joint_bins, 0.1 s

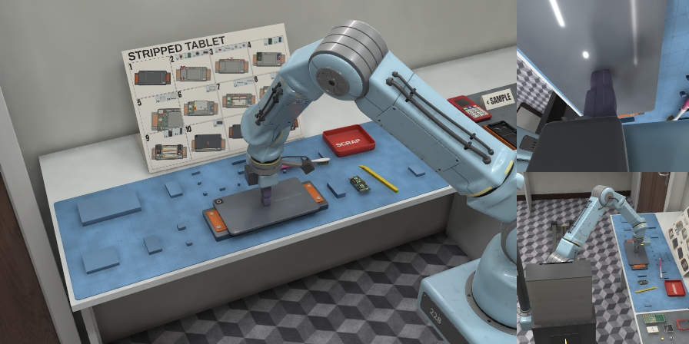R joints 42 50 -24 99 -137 -44 112, 342 -455 36, 1 0 -100, -9 -100 0, 0. Torso joints 519. Base. Camera 740 480 877, -30 -74 -60, -92 39 -2

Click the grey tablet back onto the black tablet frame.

127 126 127 128 128 126 129 0 128 128 128 128
